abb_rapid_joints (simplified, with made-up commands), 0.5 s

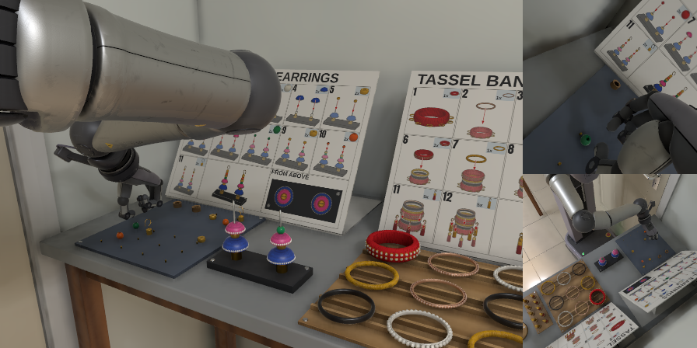R joints 78 18 78 98 37 74 -76, 497 85 832, 1 13 -99, 99 -13 -1, 9, tips 15 23 90, 15 55 92, 5 36 62, -8 34 55. Torso joints 770. Base. Camera -114 -461 1143, 86 42 -29, 43 -90 -3
MoveAbsJ [77.9,17.5,78.3,98.4,37.3,74.2,-76.0], v10, fine, tool0;
g_MoveTo 9.4;
Set_thumb [14.7,23.5,89.9];
Set_index [14.6,54.5,91.6];
Set_middle [5.2,36.4,61.9];
Set_ring [-8.1,33.5,55.1];
Set_torso [769.6];
Set_base [0.0,0.0,0.0];

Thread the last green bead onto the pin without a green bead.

MoveAbsJ [76.4,15.7,77.3,96.0,35.5,73.1,-74.9], v20, fine, tool0;
g_MoveTo 9.6;
Set_index [14.6,54.2,91.5];
Set_middle [5.2,36.5,62.1];
Set_ring [-8.1,33.5,55.2];
Set_base [0.1,-0.2,0.0];
